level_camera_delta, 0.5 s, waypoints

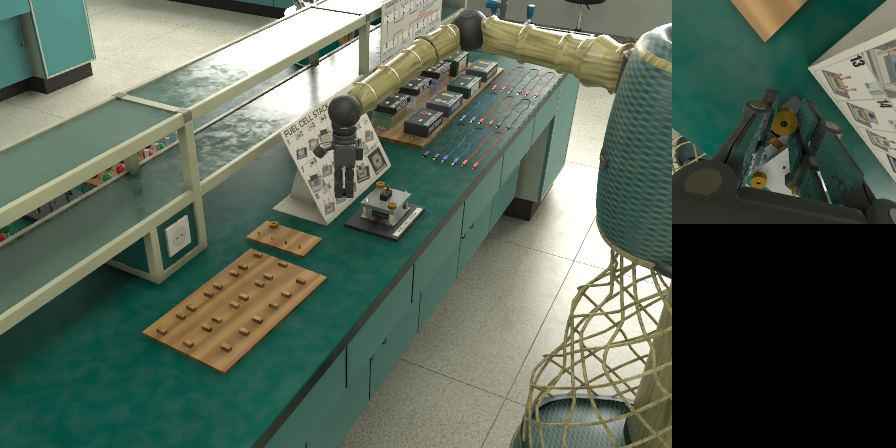R 17 966 1710, -1 100 0, -5 0 100, 21. Base. Camera 1934, 0 53 85, 100 0 0

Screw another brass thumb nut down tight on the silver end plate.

R563505546500467499495
